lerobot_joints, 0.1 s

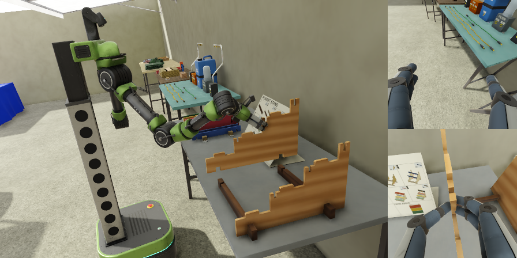R joints 53 39 86 63 -104 59, 608 -651 271, 75 -19 -64, -24 -97 2, 2, tips 0 -9 144, 12 11 146, -12 11 146. L joints 83 6 137 59 -100 79, 279 647 273, 43 69 -58, 85 -53 0, 126, tips 0 75 145, 12 -74 147, -12 -74 147. Torso joints 518. Base. Camera -13 -1575 692, 30 89 -35, 93 -36 -12
{"right_j1.pos": 53.0, "right_j2.pos": 39.1, "right_j3.pos": 85.6, "right_j4.pos": 62.9, "right_j5.pos": -103.6, "right_j6.pos": 59.4, "right_grip.pos": 2, "right_thumb_x.pos": 0.0, "right_thumb_y.pos": -8.6, "right_thumb_z.pos": 143.9, "right_index_x.pos": 11.5, "right_index_y.pos": 10.6, "right_index_z.pos": 145.9, "right_middle_x.pos": -11.5, "right_middle_y.pos": 11.1, "right_middle_z.pos": 145.8, "left_j1.pos": 82.7, "left_j2.pos": 5.8, "left_j3.pos": 137.1, "left_j4.pos": 59.2, "left_j5.pos": -99.7, "left_j6.pos": 79.2, "left_grip.pos": 100, "left_thumb_x.pos": 0.0, "left_thumb_y.pos": 75.2, "left_thumb_z.pos": 145.4, "left_index_x.pos": 11.5, "left_index_y.pos": -74.1, "left_index_z.pos": 146.5, "left_middle_x.pos": -11.5, "left_middle_y.pos": -74.1, "left_middle_z.pos": 146.5, "t1.pos": 518.0, "forward.pos": 0.0, "left.pos": 0.0, "turn_left.pos": 0.0}

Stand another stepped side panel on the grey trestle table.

{"right_j1.pos": 53.0, "right_j2.pos": 38.6, "right_j3.pos": 80.3, "right_j4.pos": 61.2, "right_j5.pos": -101.9, "right_j6.pos": 51.8, "right_grip.pos": 0, "right_thumb_x.pos": 0.0, "right_thumb_y.pos": 15.4, "right_thumb_z.pos": 130.4, "right_index_x.pos": 11.5, "right_index_y.pos": -13.1, "right_index_z.pos": 133.1, "right_middle_x.pos": -11.5, "right_middle_y.pos": -12.3, "right_middle_z.pos": 133.3, "left_j1.pos": 82.7, "left_j2.pos": 5.8, "left_j3.pos": 137.1, "left_j4.pos": 59.2, "left_j5.pos": -99.7, "left_j6.pos": 79.2, "left_grip.pos": 100, "left_thumb_x.pos": 0.0, "left_thumb_y.pos": 75.2, "left_thumb_z.pos": 145.4, "left_index_x.pos": 11.5, "left_index_y.pos": -74.1, "left_index_z.pos": 146.5, "left_middle_x.pos": -11.5, "left_middle_y.pos": -74.1, "left_middle_z.pos": 146.5, "t1.pos": 518.1, "forward.pos": -0.1, "left.pos": 0.0, "turn_left.pos": 0.0}
